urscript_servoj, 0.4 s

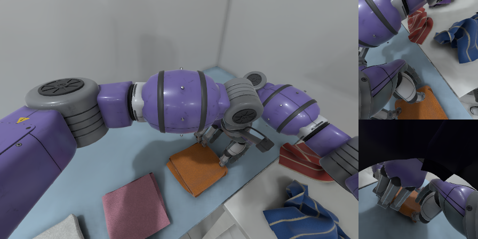R joints 78 39 -47 76 116 -95 -88, 462 -131 868, -18 34 -92, -42 82 39, 26, tips 15 26 124, 21 68 125, 4 68 125, -12 68 121. L joints 110 -3 -92 90 73 -76 32, 387 -170 869, -17 34 -93, -42 83 38, 26, tips 15 -26 124, 21 -67 125, 4 -67 125, -12 -67 121. Torso joints 391. Base. Head -6 46. Camera 179 -8 1272, 69 -7 -72, -10 -100 0
servoj([1.3665, 0.6736, -0.8210, 1.3268, 2.0320, -1.6644, -1.5273]) # right
rq_move(185) # right
set_thumb([0.015, 0.026, 0.124]) # right
set_index([0.021, 0.068, 0.125]) # right
set_middle([0.004, 0.068, 0.125]) # right
set_ring([-0.012, 0.068, 0.121]) # right
servoj([1.9170, -0.0534, -1.6045, 1.5738, 1.2732, -1.3233, 0.5504]) # left
rq_move(185) # left
set_thumb([0.015, -0.026, 0.124]) # left
set_index([0.021, -0.067, 0.125]) # left
set_middle([0.004, -0.067, 0.125]) # left
set_ring([-0.012, -0.067, 0.121]) # left
set_torso([0.391])
set_base([0.000, 0.000, 0.0000])
set_head([-0.0983, 0.8009])

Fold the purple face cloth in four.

servoj([1.4020, 0.7028, -0.8100, 1.3910, 2.0117, -1.6554, -1.4458]) # right
rq_move(184) # right
set_ring([-0.012, 0.067, 0.122]) # right
servoj([1.9397, -0.0151, -1.5672, 1.6459, 1.2587, -1.3203, 0.5792]) # left
rq_move(186) # left
set_middle([0.004, -0.068, 0.125]) # left
set_base([0.000, 0.000, 0.0001])
set_head([-0.0999, 0.8008])
